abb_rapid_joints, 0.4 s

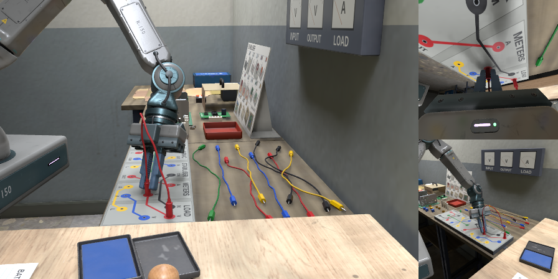R joints -45 41 -41 120 -8 37 116, 462 -31 46, -9 -52 -85, 98 -18 2, 11. Torso joints 536. Base. Camera 695 -800 354, -14 96 -26, 99 14 -1
MoveAbsJ [-44.6,41.2,-41.0,120.2,-7.6,37.4,116.3], vmax, fine, tool0;
g_MoveTo 10.7;
Set_torso [536.1];
Set_base [0.0,0.0,0.0];

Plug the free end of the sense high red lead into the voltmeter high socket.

MoveAbsJ [-44.7,41.3,-41.0,120.2,-7.6,37.4,116.3], vmax, fine, tool0;
g_MoveTo 22.7;
